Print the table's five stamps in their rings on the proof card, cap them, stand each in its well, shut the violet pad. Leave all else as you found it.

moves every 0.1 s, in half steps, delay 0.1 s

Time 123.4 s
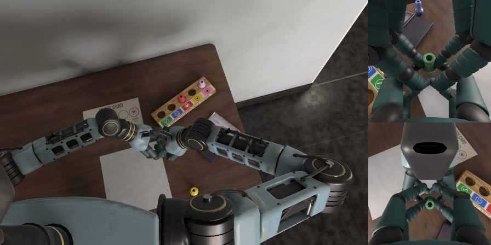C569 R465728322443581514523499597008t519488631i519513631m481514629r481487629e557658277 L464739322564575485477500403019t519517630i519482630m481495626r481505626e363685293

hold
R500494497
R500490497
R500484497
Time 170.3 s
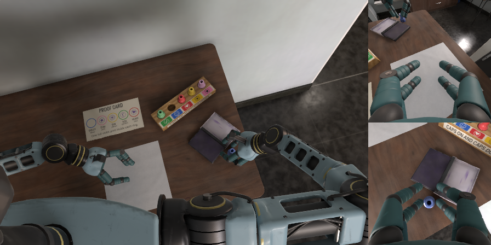C569 R517737319444582513523500597020t519482631i519519632m481518631r481482631e566637261 L435727301574564482477500403035t518526631i519474631m481474631r481526631e328670278

Rm500482492r500518492
Rm500483492r500517492
Rm500483492r500517492
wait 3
R498496499 L514508521502500504500
R494488498 L529518544503500510500
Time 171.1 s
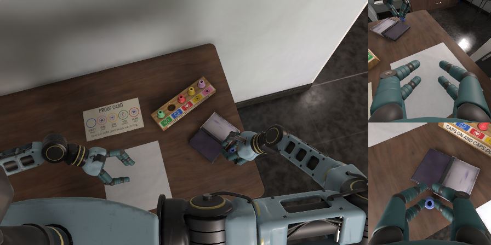C569 R517737319444582513523500597008t519488631i519512631m481514629r481486629e566637261 L435727301574564482477500403035t518526631i519474631m481474631r481526631e328670278

R481472498 L550530573504500515500
R462456501 L564536591504500518500
R425456503 L579538592504500518500
R389466504 L589534582505498516500
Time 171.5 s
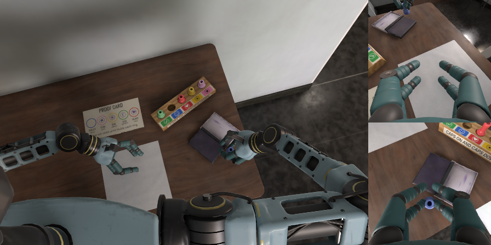C569 R515734319444582513523500597008t519488631i519512631m481514629r481486629e566635261 L442732312570570483476500403035t518526631i519474631m481474631r481526631e338674287

R364480505 L593524550506498512500
R356486505 L587514521
R355490506500500500500 L568506499
R360490507e473574560 L548500493
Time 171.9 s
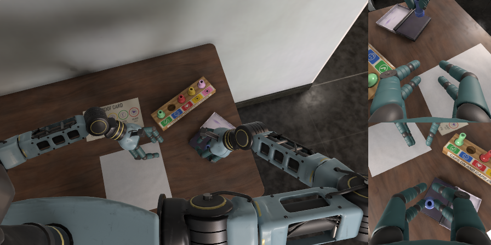C569 R494729320444582513522500597008t519488631i519512631m481514629r481486629e565641264 L457737323564575484476500403035t518526631i519474631m481474631r481526631e356679297

R372490507 L525498494
R391492505
R420494503 L501500498500500500500
R446496502
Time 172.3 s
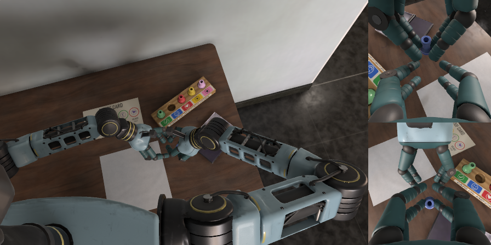C569 R472728321445582513522500597008t519488631i519512631m481514629r481486629e560654274 L464738322564575485477500403035t518526631i519474631m481474631r481526631e361680298

R471496498 L500498497
R487498498 L500498497
hold
hold
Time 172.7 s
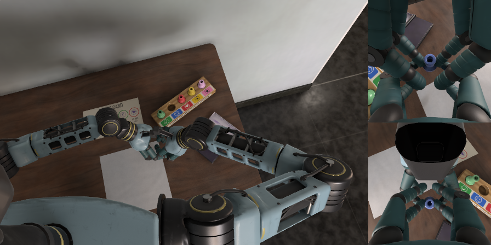C569 R465728322444582513523500597008t519488631i519512631m481514629r481486629e557658277 L464738322564576485477500403035t518526631i519474631m481474631r481526631e361680298

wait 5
L497498498
hold
hold
hold
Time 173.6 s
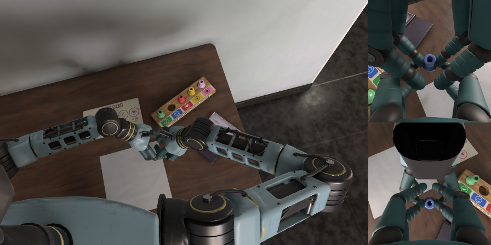C569 R465728322444582513523500597008t519488631i519512631m481514629r481486629e557658277 L464737322564575485477500403035t518526631i519474631m481474631r481526631e361680298

L497502498
L497504498500498500500
hold
hold
hold
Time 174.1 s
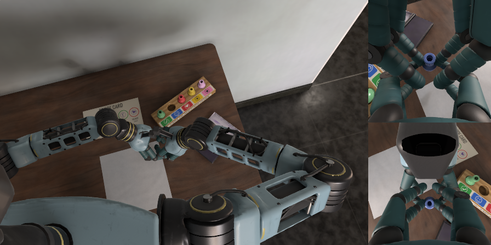C569 R465728322444582513523500597008t519488631i519512631m481514629r481486629e557658277 L463738322564576485478500403035t518526631i519474631m481474631r481526631e361680298

hold
hold
L501498498
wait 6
Lt500489500i500512500m500511500r500489500
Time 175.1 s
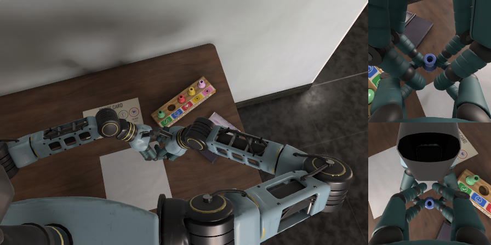C569 R465728322444582513523500597008t519488631i519512631m481514629r481486629e557658277 L464738322564576485478500403035t518526631i519474631m481474631r481526631e361680298

L500498497t500492498i500512497m500512497r500487497
Lt500496500i500503500m500503500r500496500
Lm500504501r500496500
L498498499500502500500t501500500
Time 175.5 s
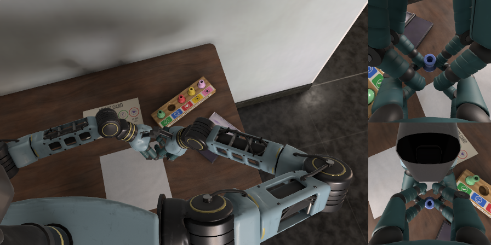C569 R465728322444582513523500597008t519488631i519512631m481513629r481486629e557658277 L464738322564576485478500403025t518520631i519479631m481482630r481517630e361680298

hold
Lt500489496i500517494m500514494r500486494
Lt500476490i500534483m500530482r500470483
Lt500467481i500546468m500540468r500460468
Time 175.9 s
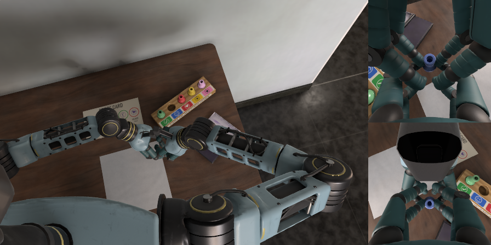C569 R465728322444582513523500597008t519488631i519512631m481513629r481487629e557658277 L464738322564576485477500403021t519518630i519481631m481494627r481505627e361680298

Lt500469483i500544470m500530476r500469476
Li500543471m500529478r500471478
Lt500471485i500543472
Lt500472485i500542472m500528479r500472479
Li500542473r500472480
Lt500472486m500527480r500473480
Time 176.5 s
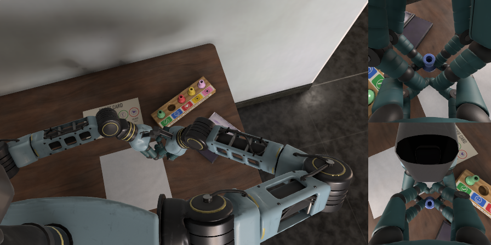C569 R465728322444582513523500597008t519488631i519512631m481514629r481487629e557658277 L464738322564576485477500403020t519517630i519481631m481495626r481504626e361680298

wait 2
R498494499
R498490499
R498486499
R500482497
R500478497 Lt500473486i500541474m500527481
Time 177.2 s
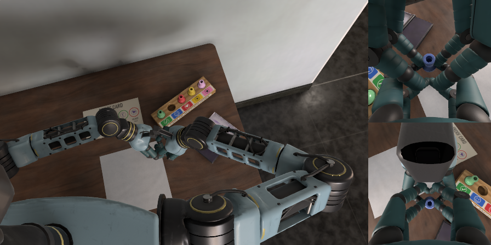C569 R465727322444582513523500597008t519488631i519512631m481514629r481487629e558657277 L464737322564575485477500403020t519517630i519481631m481495626r481504626e361680298

R500476497
R500478497
R504478498 L500500497500500503500
R528484496 L500500497502500514500e511486518
